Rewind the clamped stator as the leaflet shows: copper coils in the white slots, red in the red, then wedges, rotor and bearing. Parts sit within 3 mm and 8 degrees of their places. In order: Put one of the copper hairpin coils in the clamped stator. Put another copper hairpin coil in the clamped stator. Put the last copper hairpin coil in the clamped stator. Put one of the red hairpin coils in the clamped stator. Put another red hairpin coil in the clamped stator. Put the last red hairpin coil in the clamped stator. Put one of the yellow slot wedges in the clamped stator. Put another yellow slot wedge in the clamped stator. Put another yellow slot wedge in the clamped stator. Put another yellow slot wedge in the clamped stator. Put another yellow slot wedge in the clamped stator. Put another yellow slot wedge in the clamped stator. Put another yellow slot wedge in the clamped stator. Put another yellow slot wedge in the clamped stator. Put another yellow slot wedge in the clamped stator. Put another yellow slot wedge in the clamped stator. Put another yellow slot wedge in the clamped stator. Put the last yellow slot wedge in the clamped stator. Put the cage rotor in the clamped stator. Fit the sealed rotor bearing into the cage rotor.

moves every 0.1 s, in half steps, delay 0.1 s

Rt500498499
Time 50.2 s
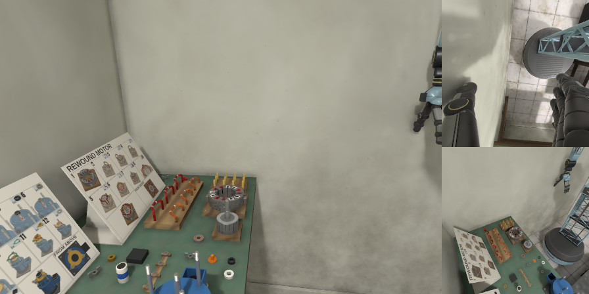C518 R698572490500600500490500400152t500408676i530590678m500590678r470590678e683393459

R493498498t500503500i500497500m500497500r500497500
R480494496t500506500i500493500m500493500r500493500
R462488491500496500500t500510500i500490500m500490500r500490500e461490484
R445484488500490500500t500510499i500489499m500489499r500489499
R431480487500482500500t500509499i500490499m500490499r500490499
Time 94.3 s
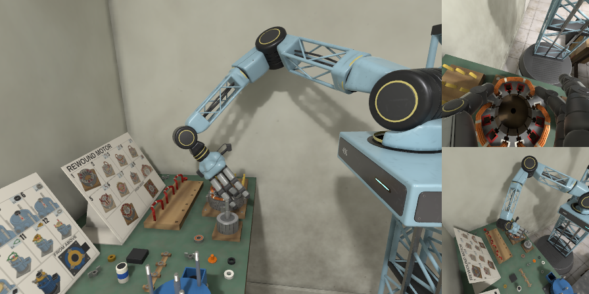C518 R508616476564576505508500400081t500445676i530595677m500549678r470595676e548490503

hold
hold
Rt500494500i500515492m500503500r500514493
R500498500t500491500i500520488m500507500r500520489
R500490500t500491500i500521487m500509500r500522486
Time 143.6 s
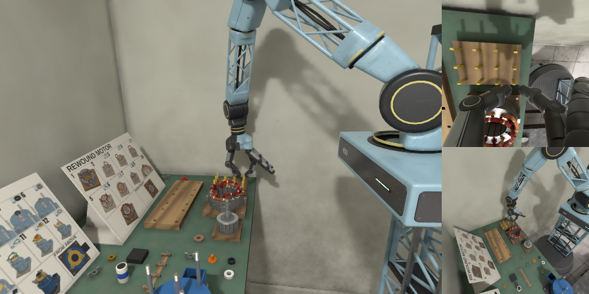C518 R517614506509600498598491483014t500480676i530621660m500517678r470624658e527445451

R500506500
R500506500
R500506500
R500506500
R500506500
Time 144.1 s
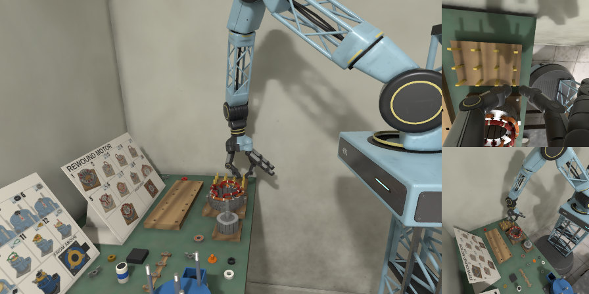C518 R517615506509600499598491483014t500480676i530625657m500517678r470624658e526446451

R500506500
R500506500
R500504500
R500504500
hold
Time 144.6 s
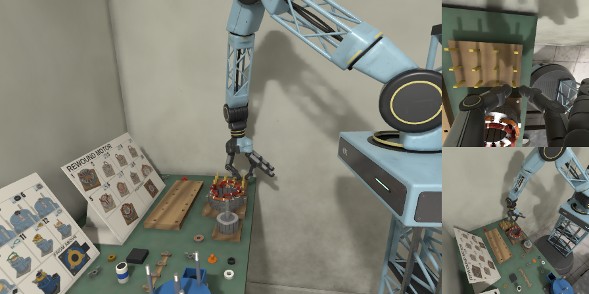C518 R517617506509600499598491483014t500480676i530625657m500517678r470624658e526447452

hold
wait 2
R500504497
R500508497
R500514497
R499518499
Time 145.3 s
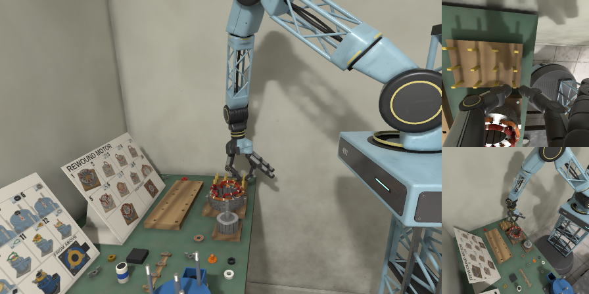C518 R517619506509600499598491483014t500480676i530625657m500517678r470624658e525449453

R499518499
R500512500t500501500m500499500
R500506500t500504500m500496500
hold
Rt500504500m500495500
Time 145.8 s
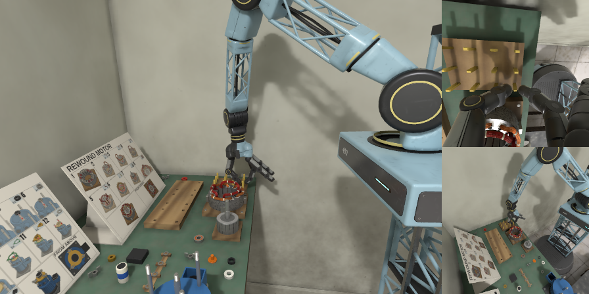C518 R517622505509600499598491483009t500483676i530625657m500515678r470624658e524451454

R500500500t500504500m500495500
Rt500504500m500495500
Rt500504498i500499501m500494497r500500499
R500498500t500508496i500495504m500486493r500496503
R500486500t500512494i500491507m500480490r500493506
R500470500i500492507m500481491r500492506
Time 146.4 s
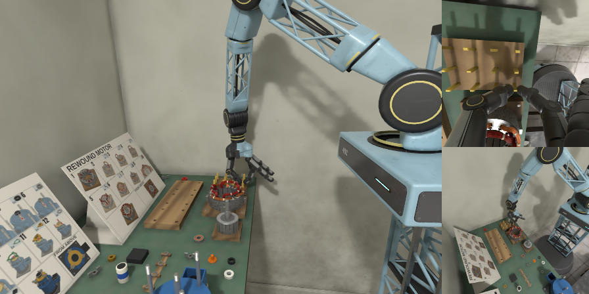C518 R517622505509600498598491483003t500485675i530622660m500511678r470618663e524450454

R500442500t500512495i500492506m500481491r500494504e524460476
R500420497500502500500i500492506r500495504
R493410490500508500500i500492506r500498501
R483418478499518499500i500492505
R462444459499536499500
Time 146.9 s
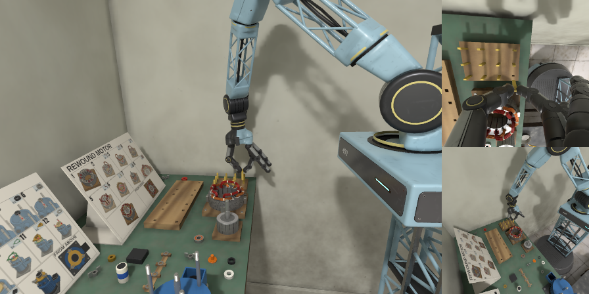C518 R517606505508600499598492480002t500486675i530611668m500511677r470608670e530440446

R445470437499556499500i500497501r500496502
R431490419499570499500i500496502r500494503
R426498413499576499500i500494503r500494504
R426502413500576500500i500493504r500494503e465510429
R430502418499572501500e470510432
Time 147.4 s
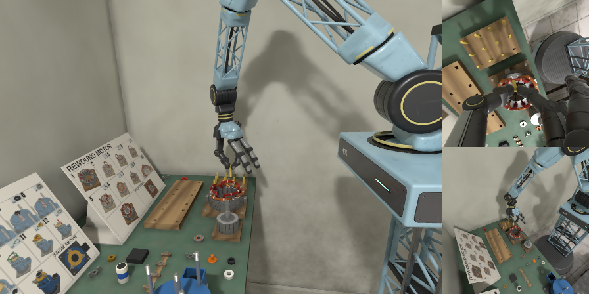C518 R502597488507600494575491434002t500486675i530603673m500511677r470603673e523437426

R448504437499556501500i500496502r500498501e473514441
R465510459499536501500r500497501e462528435
R477514472500526500500e451544426
R484524482500516500500e450550440
R492532491i500498500r500497501e460546466
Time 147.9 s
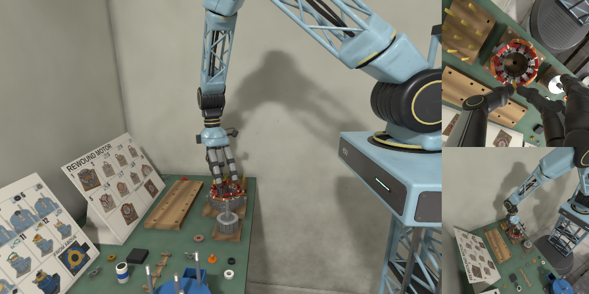C518 R489600472503600491535491407002t500486675i530597676m500511677r470597676e511446405

R499530501e475532490
R500520500e487516501
R501510499
hold
hold
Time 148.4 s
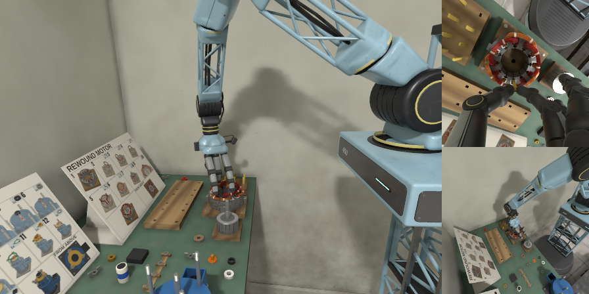C518 R489606472503600491535491407002t500486675i530594676m500511677r470595676e507451404

hold
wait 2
R500504500499500499500
R500508500
R500510500
R500510500
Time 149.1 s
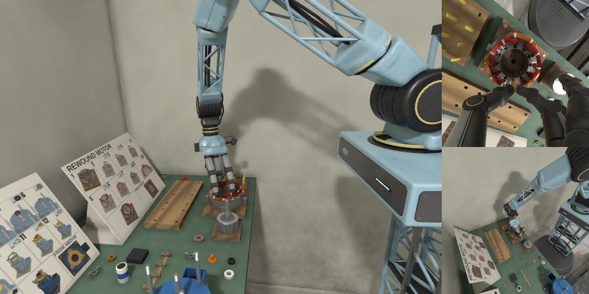C518 R489607472504599491535490407002t500486675i530594676m500511677r470595676e506452404

R500510500
R500512500
R501510501
R501506501
R500502500
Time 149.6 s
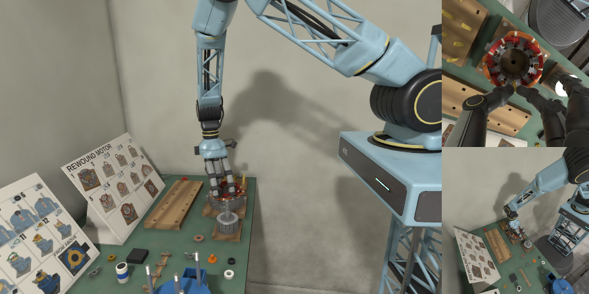C518 R489609472504599491535490407002t500486675i530594676m500511677r470595676e505453405

hold
hold
hold
Rt500506498m500489496
Rt500501500m500499500
Rt500499500m500501500
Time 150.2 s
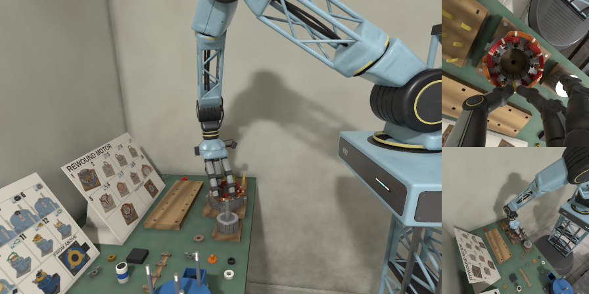C518 R489609472504599491535490407003t500485675i530594676m500512678r470595676e505453405

hold
Rt500499499m500500499
Rt500499499m500500499
Rt500497500i500502499m500503500r500502499
Rt500497500m500503500
Rt500497500m500502500
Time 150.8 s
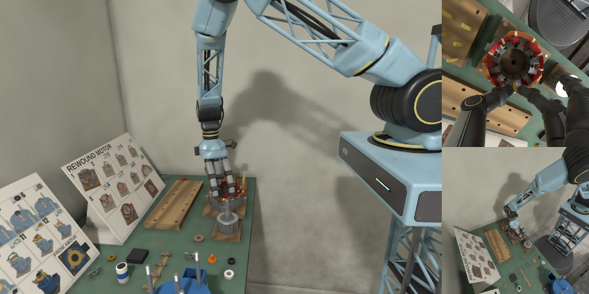C518 R489609472504599491535490407009t500483675i530595676m500515678r470595676e505453405

Rt500497500
hold
hold
Rt500498501
hold
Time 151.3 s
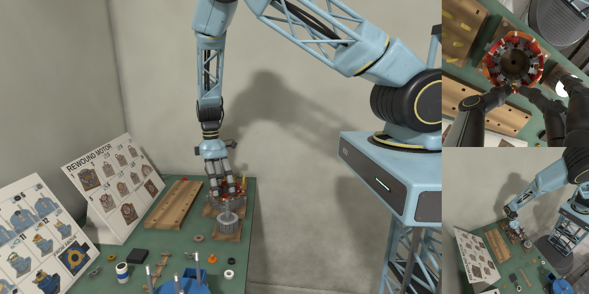C518 R489609472504599491535490407012t500481675i530596675m500516678r470596675e505453405

Rt500499501
R501496501
R504486504500496500500
R513480520500486500500i500507497r500507497
R531478545500470500500t500501500i500515492m500501500r500517490
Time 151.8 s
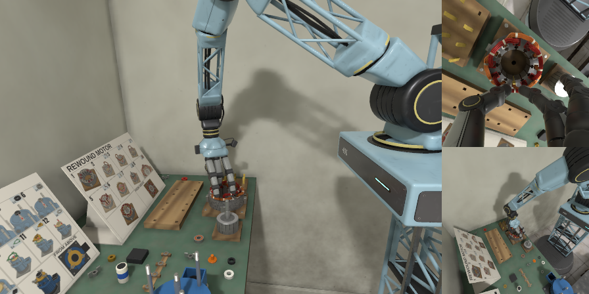C518 R489608472504599491537490408013t500480675i530596675m500516678r470596675e506452405

R548486570500454500500i500517490r500520488
R563500589500440500500i500516489r500518488
R569512599500432500500i500513491r500512491
R571514601501430501500t500500501i500509493r500508493
R569514599501432501500i500507495r500505496
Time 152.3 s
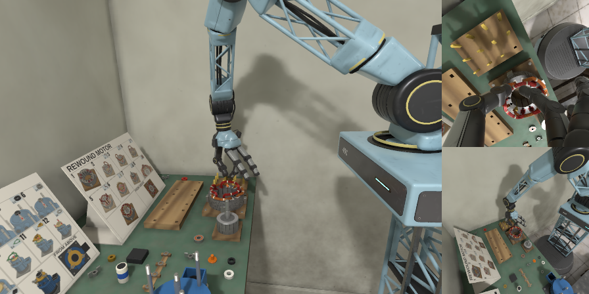C518 R506607496507600494581490442013t500481675i530620661m500517678r470621660e512450427

R568516595501434501500i500504496r500504497
R557524580500444500500
R540534556501462499500
R521538532503478500500i500505496
R508532512i500505496
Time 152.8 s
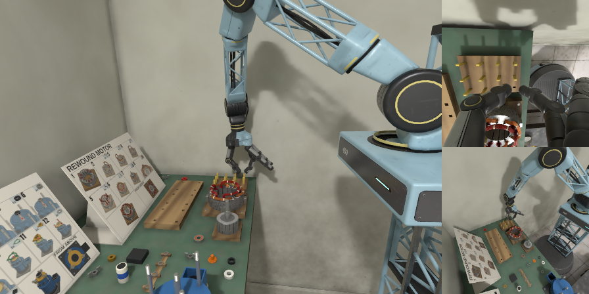C518 R518614514509600497598491481013t500481676i530620661m500517678r470625657e517452445

R503520503
R500508497500500500500
hold
R500500500
hold
R500502500
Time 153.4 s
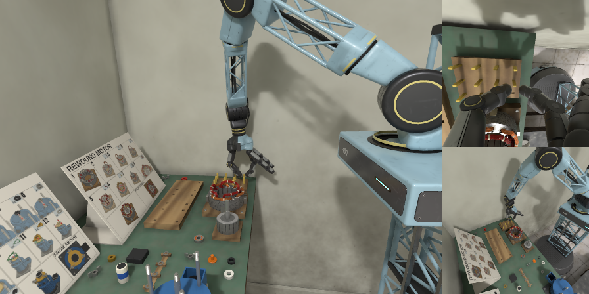C518 R519617515509600498598491483013t500481676i530625657m500517678r470625657e517455449

R500504500
R500510500
R500516500
R500518500503502500500
R500514500
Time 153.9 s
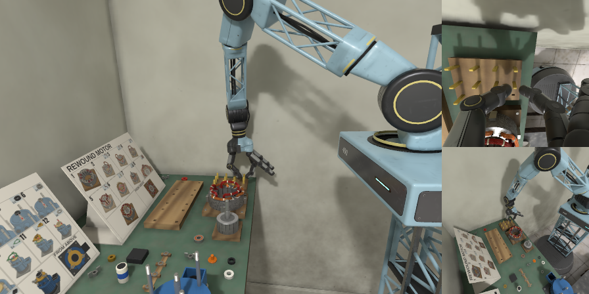C518 R519621515509600499598491482013t500481676i530625657m500517678r470625657e516457450

R500508500t500504499m500498500
R501504501t500506499m500496500
Rt500506500
Rt500505500m500496500
Rt500499500m500499500
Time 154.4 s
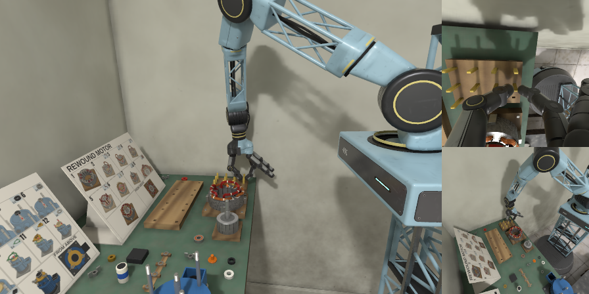C518 R519622515509600499598491482006t500485676i530625657m500514678r470625657e516457450

Rt500504498i500499501m500492497r500498501
Rt500509495i500495504m500485493r500495505
R500494500t500513494i500492507m500480491r500492506
R500478500m500482492r500492506
R500452500i500492506m500482492r500492506
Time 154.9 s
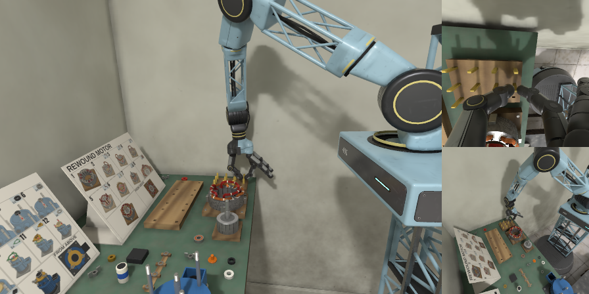C518 R519620515509600499598491482002t500486675i530619662m500512677r470617663e516456450

R500420497i500492506r500492506
R496404490499502499500i500492506r500492505
R486410475499508499500i500492505r500492505
R471436451499514499500i500494504r500492505
R454466420499524499500i500497502r500492505
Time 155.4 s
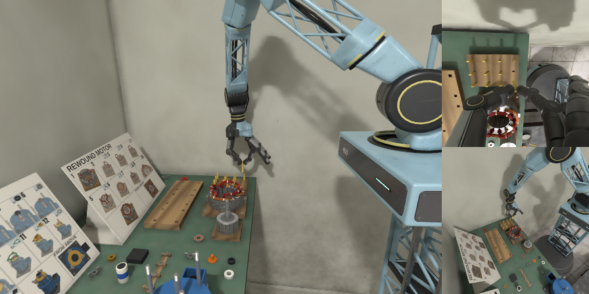C518 R516599510508600498597492476002t500486675i530607671m500512677r470606671e520443436

R444488400499530499500i500496502r500492505
R435498391500534500500i500497501r500493503
R437500390500534500500
R437500390497534500500i500497502r500497501
R442504396497532500500i500494503r500498501
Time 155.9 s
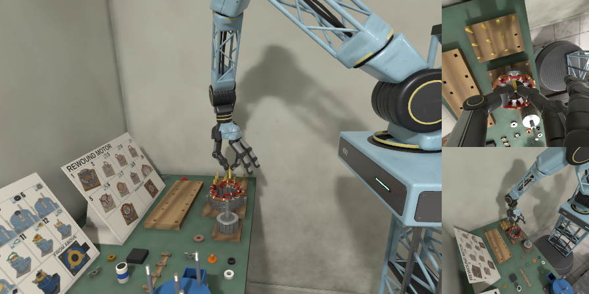C518 R500598482508600496585491448002t500486675i530603673m500512677r470596675e515441412

R451508412499526499500
R465516435500520500500i500498501
R479528465i500498501
R492534488499504501500
R499530499
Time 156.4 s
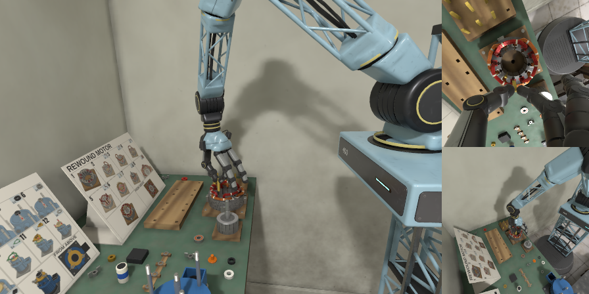C518 R492603467507600494576491436002t500487675i530597676m500512677r470595676e511445402

R500518500
hold
R500502500
hold
hold
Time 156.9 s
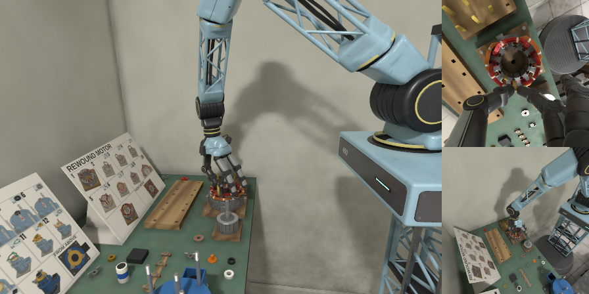C518 R492606467507600494576491436002t500487675i530597676m500512677r470595676e510446403

hold
R501502501499500499500
R501504501500500497500
R499508501
R499510499
R500512500
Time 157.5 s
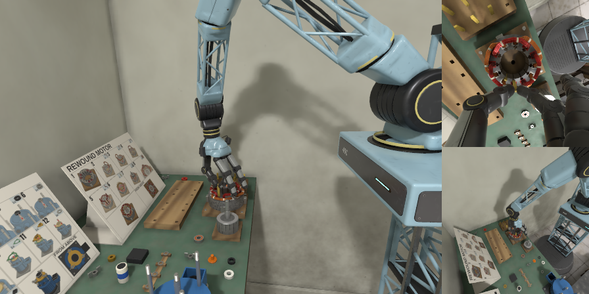C518 R492607467508599494576490436002t500487675i530597676m500512677r470595676e509448403

R501512501
R500512500
R500508500
hold
hold
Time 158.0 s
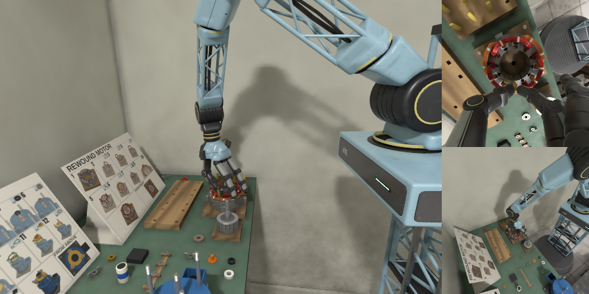C518 R492610468508599494576490436002t500487675i530597676m500512677r470595676e508449404

Rm500483492
Rt500506498m500492497
Rt500499500m500499500
Rm500501500
Rt500499500
Rt500499500m500501500
Rt500499500
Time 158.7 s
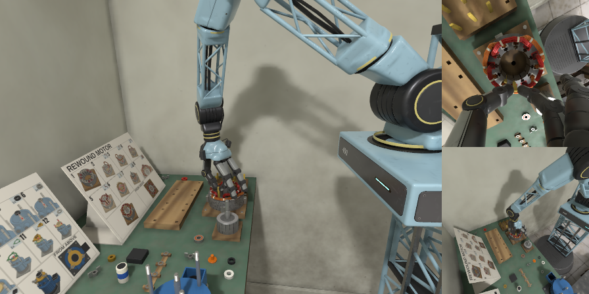C518 R492610468508599494576490436006t500485675i530597676m500514678r470595676e508449404

Rt500498499m500502499
hold
Rt500499500
Rt500498501i500514492m500501501r500515492
Rt500498501i500517490m500501501r500520489
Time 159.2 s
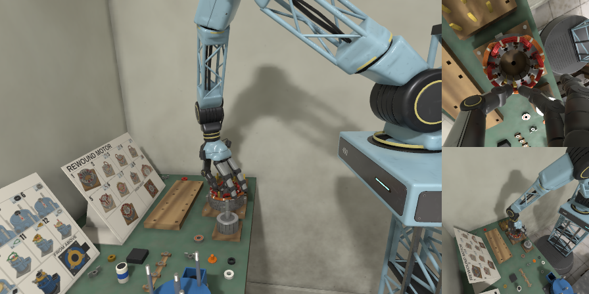C518 R492610468508599494576490436010t500483675i530597676m500516677r470595676e508449404

Ri500516490m500501501r500520488
Ri500514490r500515489
Rt500499500i500512491r500511492
hold
R501494504500498500500
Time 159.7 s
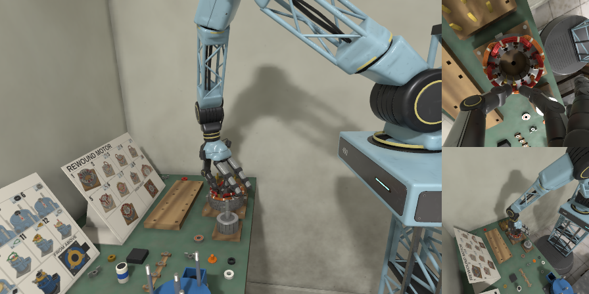C518 R492610468508599494576490436012t500482676i530619662m500517678r470619661e508449404

R502482509500496500500t500499500
R511478530500488500500i500501499r500501499
R523482560500478500500r500502499
R536496592499466501500i500501499
R542508611499458501500i500502498
